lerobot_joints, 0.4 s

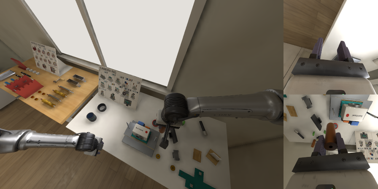R joints 110 28 -111 122 -81 72 -90, 402 -72 332, 0 0 -100, 1 100 0, 31. L joints 73 67 -122 133 49 -62 -12, 280 299 89, 0 0 -100, 100 -1 0, 44. Torso joints 458. Base. Camera 233 12 779, 59 9 -80, 16 -99 0
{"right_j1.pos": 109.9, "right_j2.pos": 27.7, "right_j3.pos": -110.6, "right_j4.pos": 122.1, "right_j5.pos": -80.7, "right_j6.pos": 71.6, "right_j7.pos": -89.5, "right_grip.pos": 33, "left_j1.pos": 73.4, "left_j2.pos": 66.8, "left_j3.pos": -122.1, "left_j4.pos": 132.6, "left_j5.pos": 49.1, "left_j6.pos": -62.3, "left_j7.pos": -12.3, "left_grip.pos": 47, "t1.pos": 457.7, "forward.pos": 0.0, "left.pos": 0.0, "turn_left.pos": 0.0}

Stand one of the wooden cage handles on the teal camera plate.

{"right_j1.pos": 106.5, "right_j2.pos": 23.9, "right_j3.pos": -112.0, "right_j4.pos": 124.2, "right_j5.pos": -85.6, "right_j6.pos": 69.0, "right_j7.pos": -82.6, "right_grip.pos": 0, "left_j1.pos": 73.4, "left_j2.pos": 66.8, "left_j3.pos": -122.1, "left_j4.pos": 132.6, "left_j5.pos": 49.1, "left_j6.pos": -62.2, "left_j7.pos": -12.3, "left_grip.pos": 47, "t1.pos": 457.8, "forward.pos": -0.1, "left.pos": 0.1, "turn_left.pos": 0.0}
